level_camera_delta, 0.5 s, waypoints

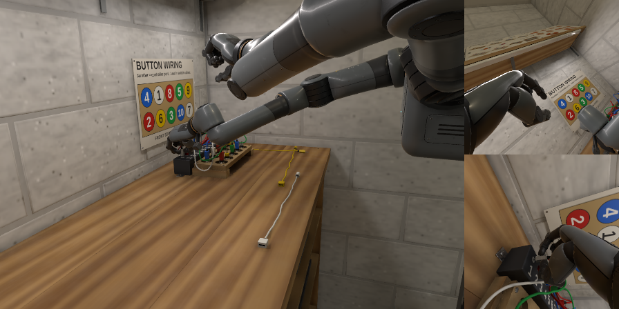R -181 293 1105, -3 81 59, -94 -22 26, 0, tips 12 35 108, 25 56 110, 6 45 63, -14 43 57. L -37 12 811, -47 57 68, 32 82 -47, 12, tips 17 -27 123, 25 -66 125, 6 -43 74, -13 -40 66. Base. Camera 1226, -1 27 96, 100 2 0

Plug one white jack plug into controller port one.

R500517498500500501500t507514493i499486490r500500500 L498501501500500500501t499500500i500500500m500500500r500500500
